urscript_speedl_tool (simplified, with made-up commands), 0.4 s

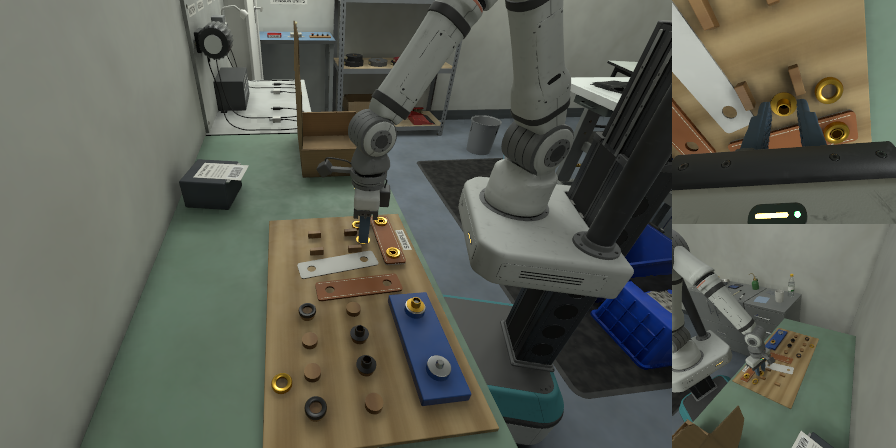R 73 469 606, 1 100 0, 10 0 100, 27. Camera 501, 2 60 80, 100 -3 0

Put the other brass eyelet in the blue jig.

speedl(in_tool([0.000, 0.000, 0.012, 0.00, 0.00, 0.00]), a=5)
rq_move(232)
